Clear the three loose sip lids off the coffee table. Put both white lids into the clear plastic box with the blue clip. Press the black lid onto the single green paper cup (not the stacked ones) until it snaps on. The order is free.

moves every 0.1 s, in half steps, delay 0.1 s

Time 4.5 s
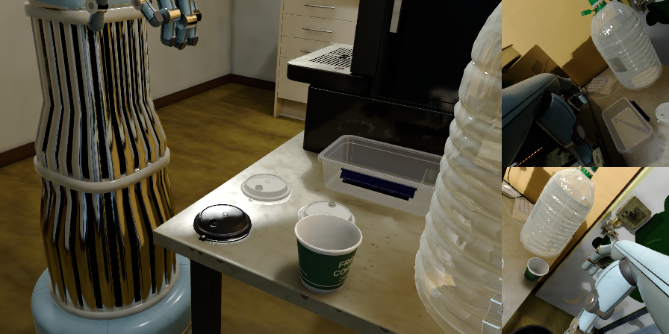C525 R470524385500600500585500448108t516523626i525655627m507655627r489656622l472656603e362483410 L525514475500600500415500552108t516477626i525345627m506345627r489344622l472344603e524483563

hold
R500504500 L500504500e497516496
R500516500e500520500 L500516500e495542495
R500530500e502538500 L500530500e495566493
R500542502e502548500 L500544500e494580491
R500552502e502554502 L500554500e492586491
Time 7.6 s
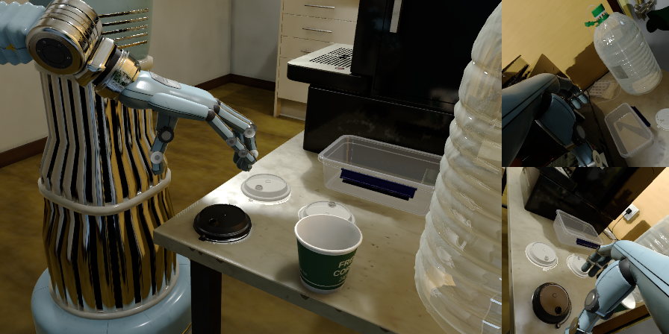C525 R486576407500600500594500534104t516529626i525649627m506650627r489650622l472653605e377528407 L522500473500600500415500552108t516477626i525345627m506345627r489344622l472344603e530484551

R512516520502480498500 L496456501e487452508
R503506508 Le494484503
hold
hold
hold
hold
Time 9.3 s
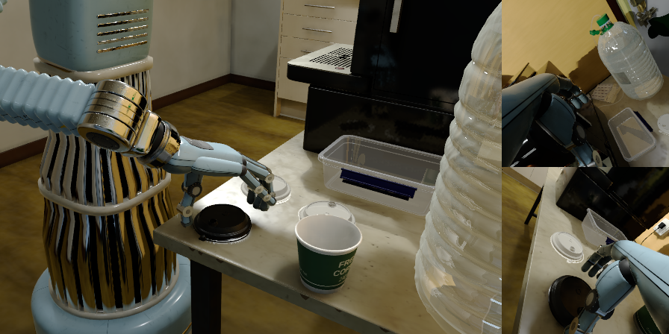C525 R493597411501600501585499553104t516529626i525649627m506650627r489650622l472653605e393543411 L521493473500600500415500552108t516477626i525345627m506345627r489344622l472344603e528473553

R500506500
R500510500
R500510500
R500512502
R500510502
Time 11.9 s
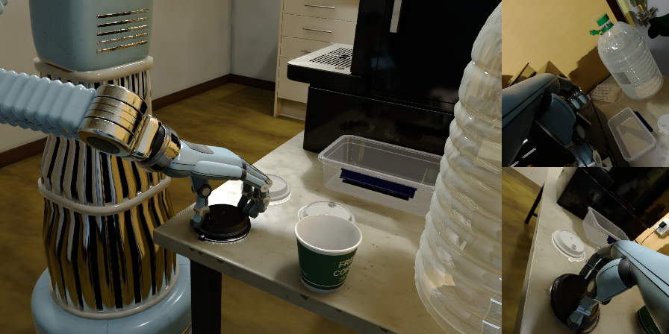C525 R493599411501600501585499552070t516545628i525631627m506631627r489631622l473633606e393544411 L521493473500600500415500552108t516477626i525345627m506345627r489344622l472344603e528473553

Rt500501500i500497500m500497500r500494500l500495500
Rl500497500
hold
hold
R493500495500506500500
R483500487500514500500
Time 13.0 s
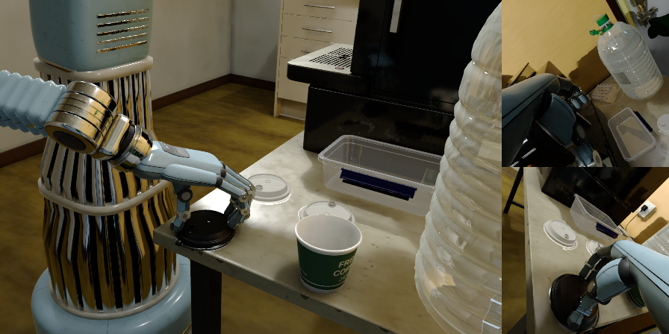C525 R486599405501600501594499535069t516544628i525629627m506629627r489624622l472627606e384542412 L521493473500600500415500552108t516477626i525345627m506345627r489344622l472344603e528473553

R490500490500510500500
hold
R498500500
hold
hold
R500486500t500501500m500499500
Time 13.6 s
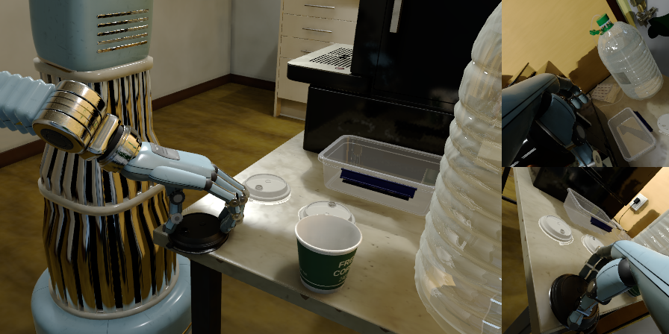C525 R485599403501600501596499529069t516544628i525629627m506629627r489624622l472627606e380541412 L521493473500600500415500552108t516477626i525345627m506345627r489344622l472344603e528473553

R500472500i500499500
R500464500t500499500i500502500m500502500r500501500l500501500
R498468500t500492499i500511500m500511500r500515500l500513501
R500480502t500493499
Rr500513500
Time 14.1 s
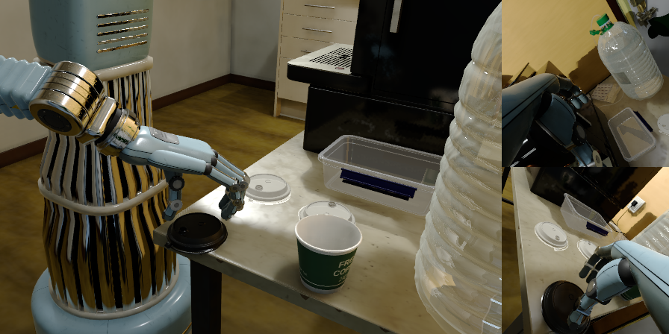C525 R485592403501600500596499529072t516544628i525632627m506632627r489627623l472630607e379538411 L521493473500600500415500552108t516477626i525345627m506345627r489344622l472344603e528473553

R500498500t500498500l500505499
hold
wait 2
Ri500501500m500499500
Rt500496501i498505501m499484499r500492500l500498501
Rt500490501i495511501m499453487r499463496l501480505
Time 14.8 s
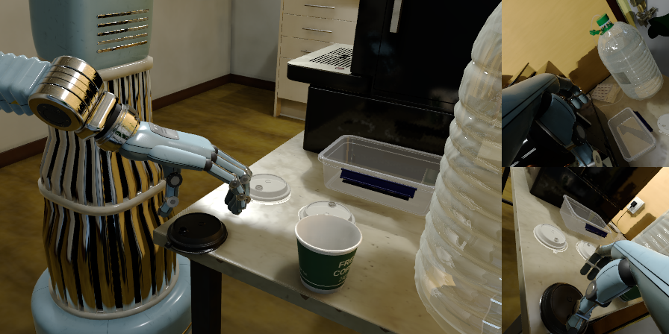C525 R485591403501600501596499529084t516539627i525639627m506639627r489640623l472642606e379538411 L521493473500600500415500552108t516477626i525345627m506345627r489344622l472344603e528473553

Rt500486499i493513500m500438466r500437477l506438495
Rt500487498i493511499m501450459r501436456l508424468
Rm502474468r502460456l506443456
hold
Rm500497495l501496483
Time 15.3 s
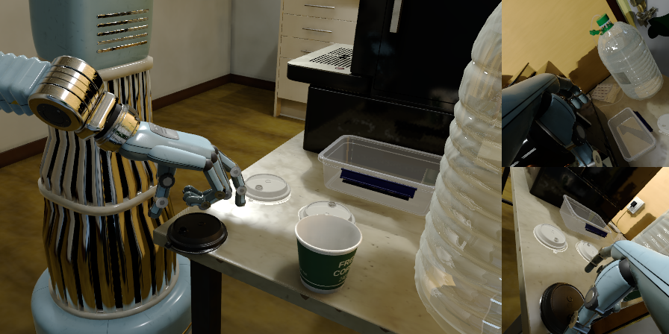C525 R485591403501600501596499529073t516524627i517655627m506572587r489567583l478565582e379538411 L521493473500600500415500552108t516477626i525345627m506345627r489344622l472344603e528473553

Rm500499498r501499497
R500496498500504502500t500503501i500494500r501500498l501500495
R498482488498526514500t500512500i500488500
R496466476499550527500i500488500r500500499
R495462470500562533500t500513500i500488500
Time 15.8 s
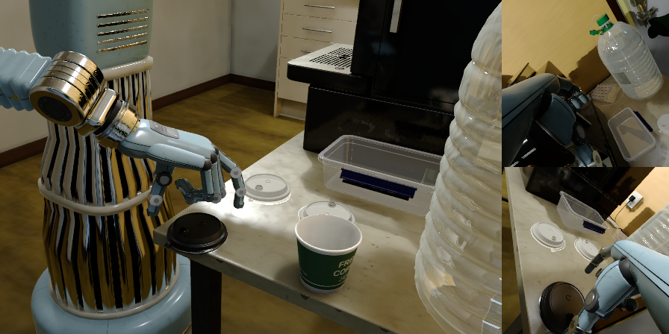C525 R484590402496600501598504521066t516527628i516649628m507569582r491563572l479561564e378535409 L521493473500600500415500552108t516477626i525345627m506345627r489344622l472344603e528473553

R492468467504566536500t500510500i500488500
R488482464512568534500i500488500
R480498465518566533500i500488500
R474512468524564532500t500505499i500488500
R470518471528562532500t500508500i500488500
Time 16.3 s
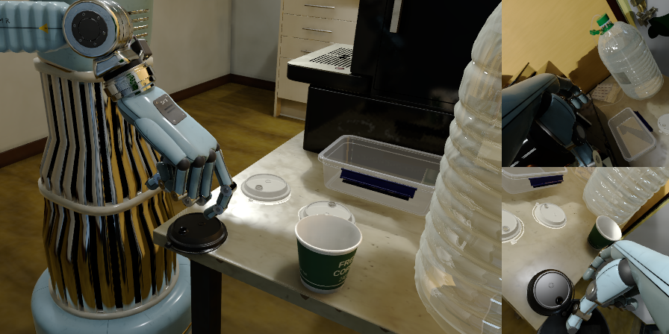C525 R480584394470593520587536465042t516541628i516630627m507569582r491563572l479561563e385527404 L521493473500600500415500552108t516477626i525345627m506345627r489344622l472344603e528473553

R469522471530562531500t500512500i500488500
R469524471532562531500t500511500i500488500
R469526473532562531500t499512499i500490500
R467526473530562529500t499512499i500495500
R470526477532562523500t499512499i500497500
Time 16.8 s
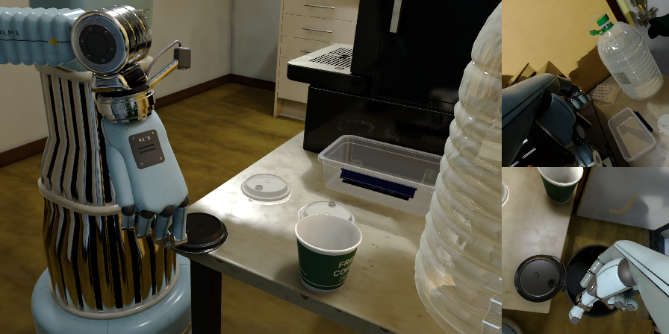C525 R471589388471571564541569441020t517554628i516612627m507569582r491563572l479561563e396528403 L521493473500600500415500552108t516477626i525345627m506345627r489344622l472344603e528473553

R473530482537562516500t499512500
R480534491540562505500t499501500i500497500m500499499r500500499l501500499
R487534498540562495500t499501499i500499500m500499500r499500500l501500500
R488534502539562491500t499504501
R490536504539562491500t499505501
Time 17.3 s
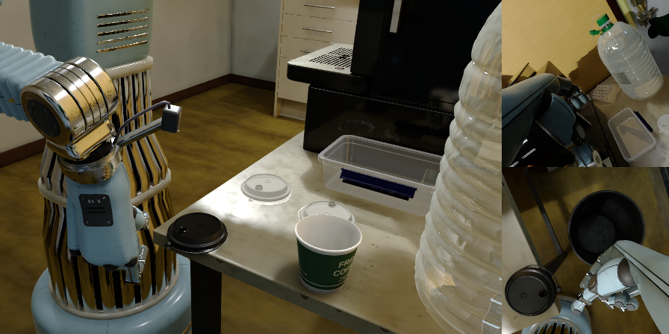C525 R467596385512540591502591460009t517563627i516609627m507570582r491563571l479561563e400534405 L521493473500600500415500552108t516477626i525345627m506345627r489344622l472344603e528473553

R491536506539562489500t499505501
R491534508539562489500
R491528508531550493500
R495520505521534494500
R499510504511518496500
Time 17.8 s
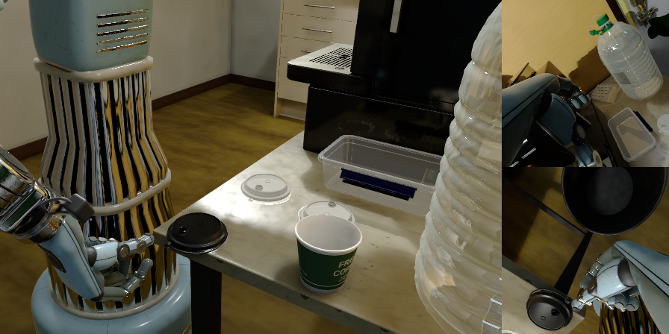C525 R467603386563505577499600495002t518570629i516609627m507569582r490563572l479561563e392544411 L521493473500600500415500552108t516477626i525345627m506345627r489344622l472344603e528473553

hold
hold
R518500523500504500500t498500500i500497500
R534500543500510500500t498502499i500499500
R529498540i500497499m500500497r500500497l501500498
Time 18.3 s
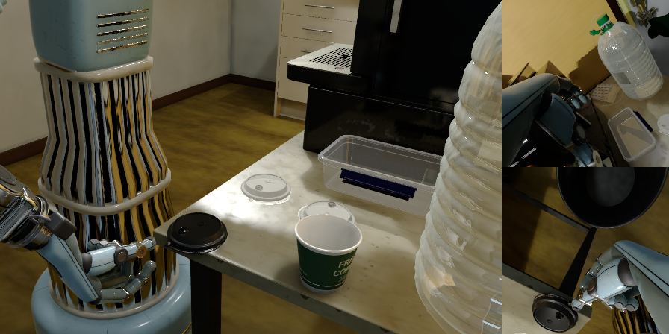C525 R468604388570500571500600500002t518570629i516609627m507568582r490563572l479561563e390546413 L521493473500600500415500552108t516477626i525345627m506345627r489344622l472344603e528473553

R518498523i500499500m500501499r501500500l501500500
R510500510t499501500i501497500m501500498r500500498l501500498
Rt499499500i500499500m501500500r500500501l501500501
Rt498496500
Rt498497499
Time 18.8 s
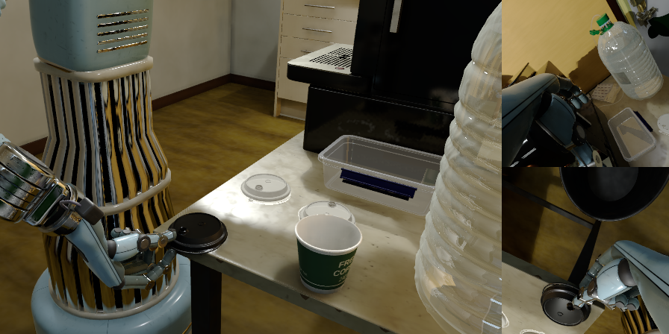C525 R474604394573500569500600500000t518573628i517606627m507568582r491563570l479561562e388549416 L521493473500600500415500552108t516477626i525345627m506345627r489344622l472344603e528473553

Rt498503499i500496500
Rt499509498
Rt499509499i500495500
Ri500495500
Rt499502499m500498500
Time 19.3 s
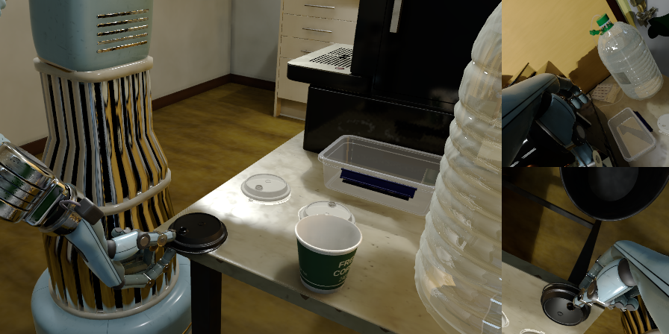C525 R473604394573500569500600500000t517575627i517604627m507571581r491563571l479561563e388549416 L521493473500600500415500552108t516477626i525345627m506345627r489344622l472344603e528473553

Ri501495500
Rt499509497i501495500
Rt499500499i501495500
Ri501495500m499498500
Rt499494502i500499500m500498500
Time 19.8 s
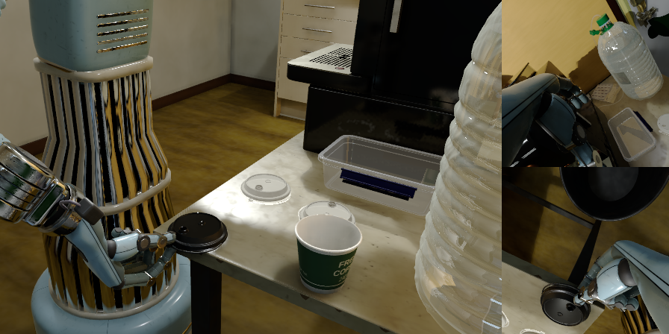C525 R473604394573500569500600500000t518577627i518598627m507571581r491563571l479561563e388549416 L521493473500600500415500552108t516477626i525345627m506345627r489344622l472344603e528473553

Rt499497501i500499499m500498497r500500497l501500498
Rt499501499i500496499m501499496r500500496l501500496
Rt499505497
Rt499502499i500498501m500499501r500500502l501500502
Rt499502499
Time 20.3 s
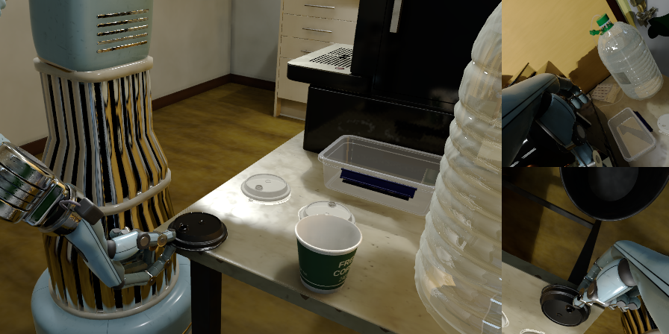C525 R473604394573500569500600500000t517574627i518594627m507569580r491563568l479561560e388549416 L521493473500600500415500552108t516477626i525345627m506345627r489344622l472344603e528473553

Rt499503500i500499500m500500499r499500501l500500501
Ri500498499m500499496r499500497l500500497
R500492500i500497499
R500480500m500499496r500500496l501500497
R500456500m501499496l501500497
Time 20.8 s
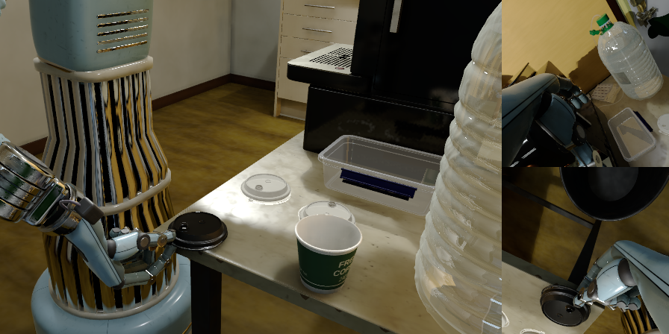C525 R474604393573500569500600500000t517575627i518595627m507570579r490562568l479561560e388549415 L521493473500600500415500552108t516477626i525345627m506345627r489344622l472344603e528473553

R500434498t499504499r500501497
R509424492500502500500m500499496
R524428486500504500500
R543442478500506500500
R556458474502510500500
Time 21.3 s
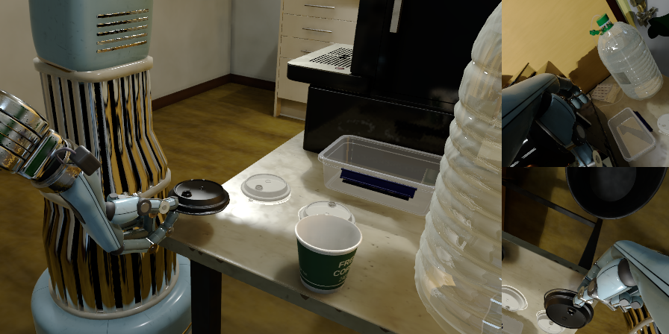C525 R476588392574500567500600500000t518575627i518595627m507571578r491563565l479561557e385543412 L521493473500600500415500552108t516477626i525345627m506345627r489344622l472344603e528473553

R564468471502512498500
R568474470500512498500
R558478474498510500500
R547482480498508500500
R529490489500506500500
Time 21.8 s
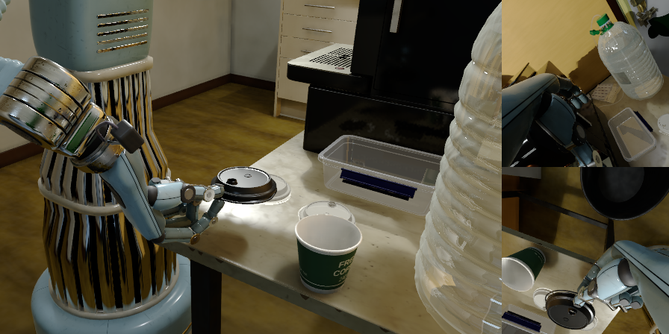C525 R492579383580500560500600500000t517575627i518595627m507571577r491563565l479561557e400539408 L521493473500600500415500552108t516477626i525345627m506345627r489344622l472344603e528473553

hold
hold
hold
R500498500
R508500497500504500500
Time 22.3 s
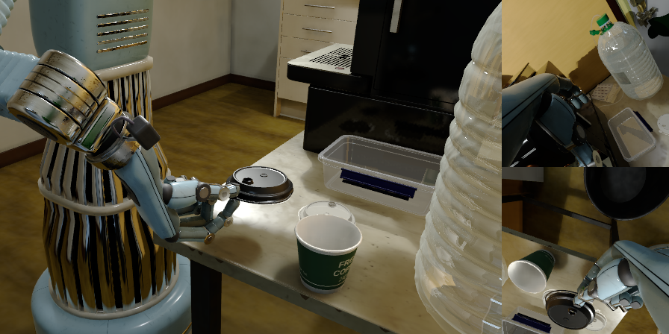C525 R496578382581500558500600500000t517575627i518595627m507571577r491563565l479561557e403539407 L521493473500600500415500552108t516477626i525345627m506345627r489344622l472344603e528473553

R528504485502512500500
R547508478504520497500
R556508474504524497500
R556508474504524497500
R556510474504524497500
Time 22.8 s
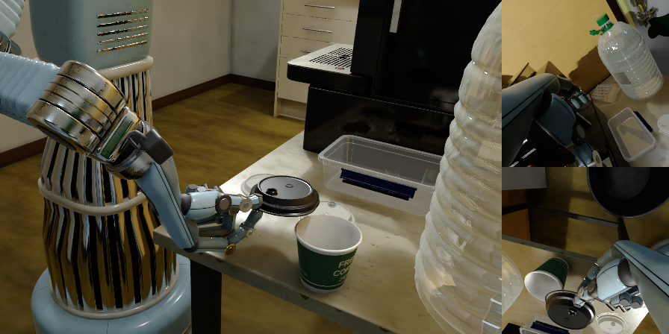C525 R505579376588497547502600502000t517575627i518595627m507571577r491563565l479561557e410539408 L521493473500600500415500552108t516477626i525345627m506345627r489344622l472344603e528473553

R549516479504522499500
R530520487502514500500
R513522494500508500500
R504520497
R500516500
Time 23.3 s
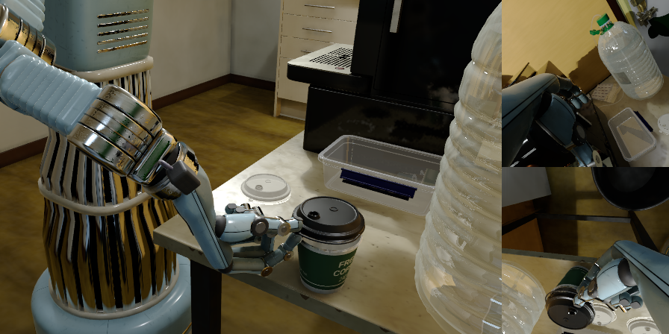C525 R516583371594495534504600505000t517575627i518595627m507571577r491563565l479561557e420539410 L521493473500600500415500552108t516477626i525345627m506345627r489344622l472344603e528473553

R498512500
R500508500
R500504500
hold
hold
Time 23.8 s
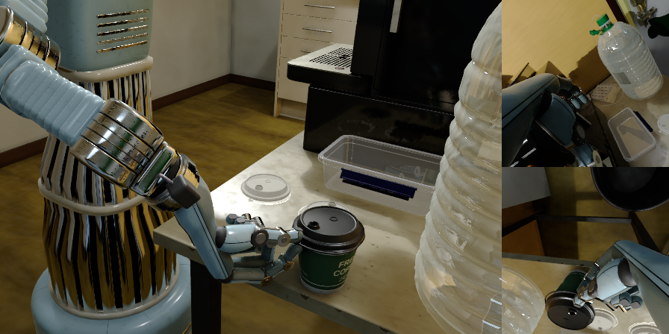C525 R516586371594495533504600505000t517575627i518595627m507571577r491563565l479561557e421539411 L521493473500600500415500552108t516477626i525345627m506345627r489344622l472344603e528473553

Rt499502499i500498499m500498498
Rt500501500i500499500m500499499
Rt500498499i500502500l500501500
Rt500494499i500504500l500501500
Ri499504500m500500499l500499500
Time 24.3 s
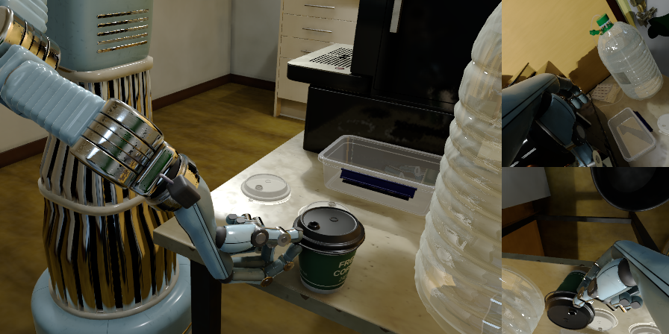C525 R516586371594495533504600505000t518575627i518595627m507571578r491563565l479561557e421539411 L521493473500600500415500552108t516477626i525345627m506345627r489344622l472344603e528473553

Rt499493500i499505500m500500501r500500501l501499501
Rt499498500i498508500r500500503l501500502
Rt499503501r500499504l501500502
Rt499504500m500499502r500499504l501500502
Rr500500503l501500502
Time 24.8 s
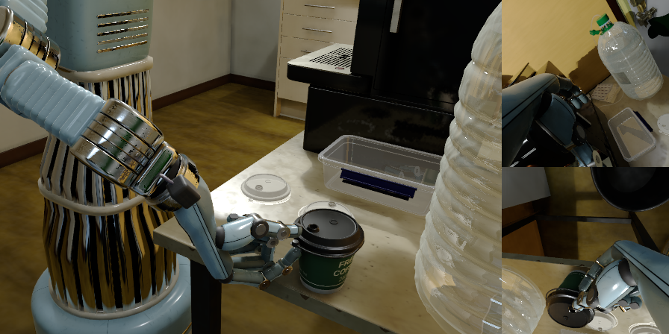C525 R516586371594495533504600505002t517569627i517605627m507571578r491563567l479561559e421539411 L521493473500600500415500552108t516477626i525345627m506345627r489344622l472344603e528473553

Rt500501499r500501502l501500502
Rm500499502r500501502l501500502
hold
Rl501500502
hold
R496500499
R489500496
R479498494
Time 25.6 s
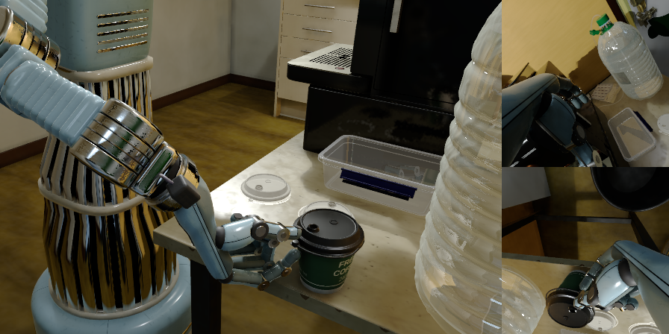C525 R516586371594495533504600505000t516572626i516606627m507569581r491563572l480561563e421539411 L521493473500600500415500552108t516477626i525345627m506345627r489344622l472344603e528473553

R470494489497498505500
R469480487492490512500
R482450491482476527500
R499426494471464542500
R511424496463456545500
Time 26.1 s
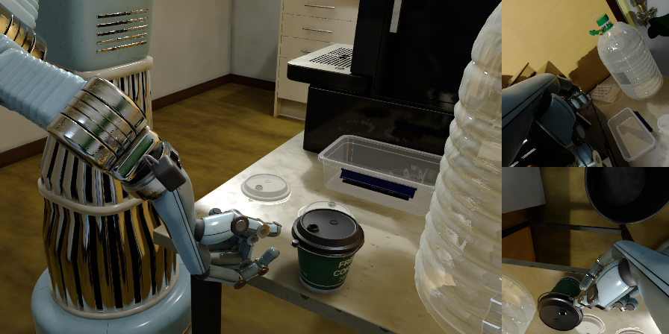C525 R509582368591507541493600498000t516572626i516606627m507569581r491563572l480561563e419534407 L521493472500600500415500552108t516477626i525345627m506345627r489344622l472344603e528473552

R518438501462452537500 L500500502
R525456504460448527500
R530470507459444521500
R534478510458442517500
R535480512458442515500
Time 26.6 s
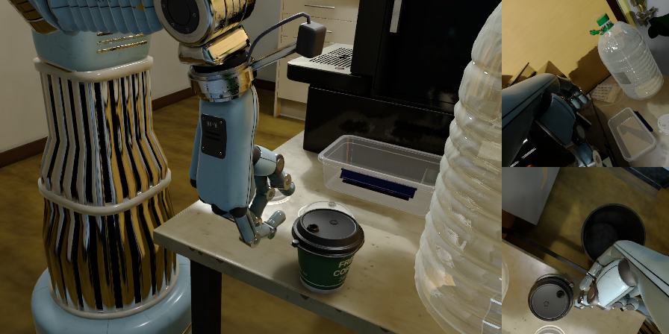C525 R512570369557551564474585455000t516572626i516606627m507569581r491563572l480561563e438515407 L521493473500600500415500552108t516477626i525345627m506345627r489344622l472344603e528473552

R535482514458442515500
R533482515458442515500
R533484516460442515500e516488507
R534486518460444513500
R530492519461444507500
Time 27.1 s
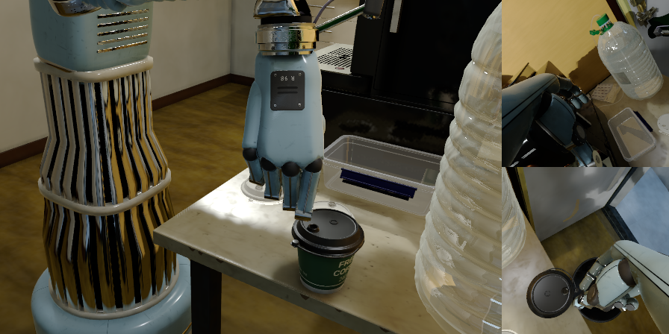C525 R520567372511581557499557418000t516572626i516606627m507569581r491563572l480561563e446511410 L521493473500600500415500552108t516477626i525345627m506345627r489344622l472344603e528473552

R528498519459442499500
R524506520461442488500
R520514523464444482500
R518518523466444478500
R516520522468448479500e435522479
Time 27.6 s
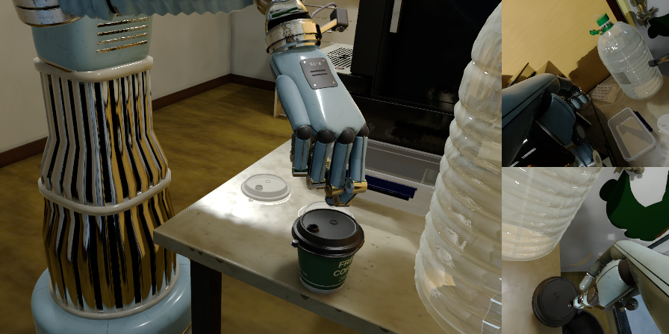C525 R526568376491597521547523415000t516572626i516606627m507569581r491563572l480561563e436516406 L521493473500600500415500552108t516477626i525345627m506345627r489344622l472344603e528473553

R509528515477462484500
R506532509488476490500
R503528504495490495500
R500520500
R500510500
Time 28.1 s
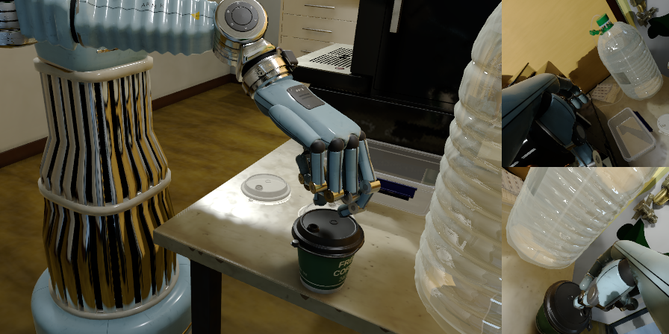C525 R529575379499600500573500432000t516572626i516606627m507569581r491563572l480561563e426522404 L521493473500600500415500552108t516477626i525345627m506345627r489344622l472344603e528473552

hold
hold
R498500500
R498504500
R500508500
R500510500
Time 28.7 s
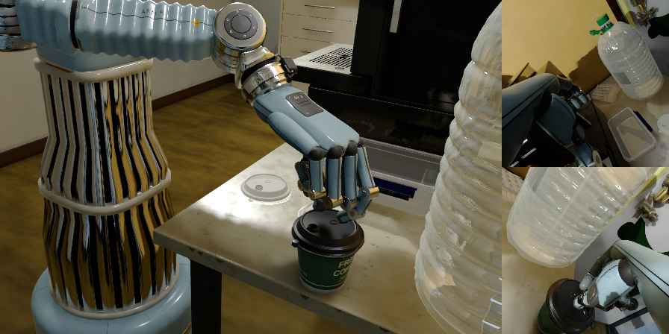C525 R529577379500600500573500431000t516572626i516606627m507569581r491563572l480561563e425523404 L521493473500600500415500552108t516477626i525345627m506345627r489344622l472344603e528473552

R500510500
R500510500
R500512500
R498516500
R498520500
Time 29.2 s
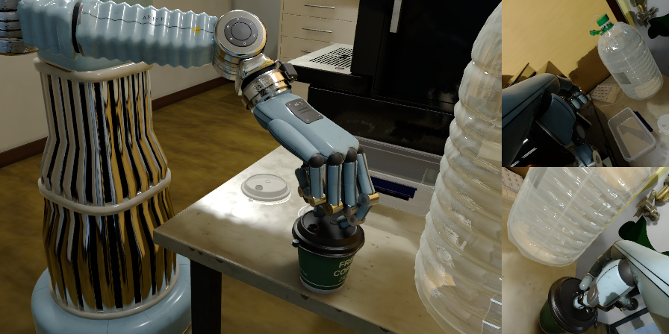C525 R530579378500600500573500431000t516572626i516606627m507569581r491563572l480561563e426524405 L521493473500600500415500552108t516477626i525345627m506345627r489344622l472344603e528473552

R498524500t500499500
R502502498500500500500
R500500500i500501501
hold
hold
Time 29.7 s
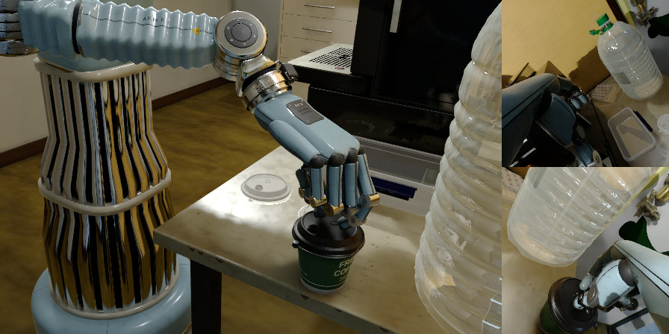C525 R530579378500600500573500431000t516571626i516606627m507569581r491563572l480561563e426524405 L521493473500600500415500552108t516477626i525345627m506345627r489344622l472344603e528473552

hold
Rt500501500i499501500
R498500500
R496486501
R496466503500498502500
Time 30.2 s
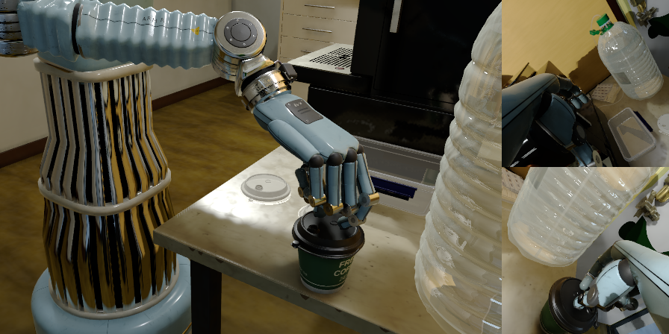C525 R529579379500600500573500431000t516572626i516607627m507569581r491563572l480561563e426524405 L521493473500600500415500552108t516477626i525345627m506345627r489344622l472344603e528473552

R492448524500482500500i500499500
R480446550500464500500
R470470570500450500500t500499500
R467498581502442500500
R466518583502438502500
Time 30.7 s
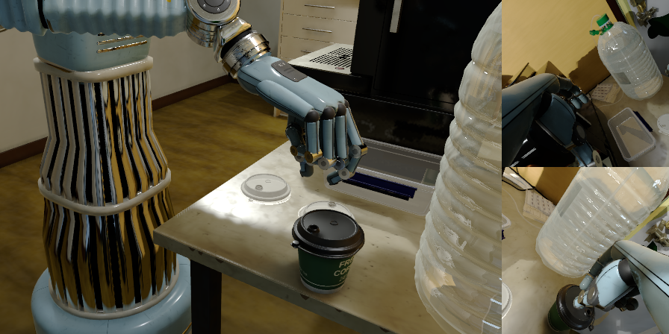C525 R525569390501600499589499455000t516571626i516607628m507569581r491563572l480561563e417518401 L521493473500600500415500552108t516477626i525345627m506345627r489344622l472344603e528473553

R466522583502436502500e461472488
R466522583502436502500t500501500e472468491
R466520583502438500500e485476495
R466522583502438500500
R468522583502438500500
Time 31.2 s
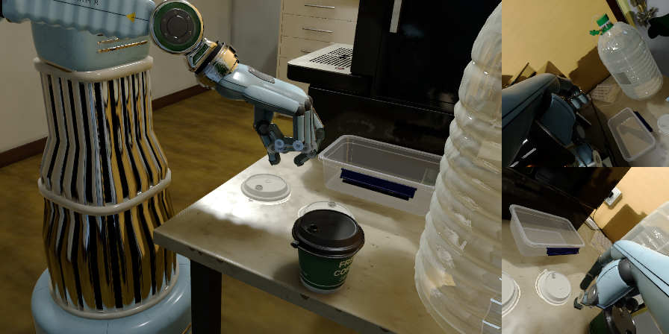C525 R516575413500600499599500512000t516571626i516607628m507569581r491563572l480561563e407512398 L521493473500600500415500552108t516477626i525345627m506345627r489344622l472344603e528473552

R468522583502438500500
R466522585502436502500
R471518576504446499500
R476516559504458499500t499499500
R484510535502476502500
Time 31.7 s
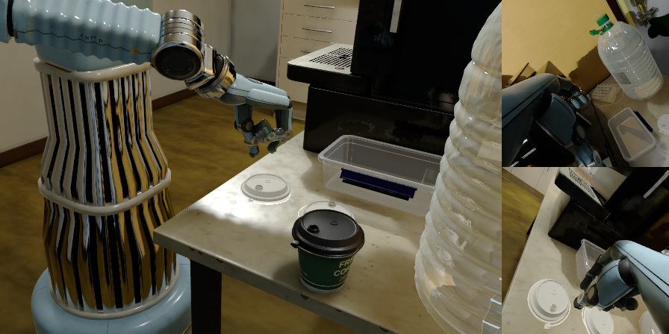C525 R508580434501600500579499561000t516572626i516607628m507569581r491563572l480561563e408517399 L521493473500600500415500552108t516477626i525345627m506345627r489344622l472344603e528473553

R497502515500490502500
R501500504500498500500
Rt500501500
R498500500
hold
Rt500496501i500504501m500501503
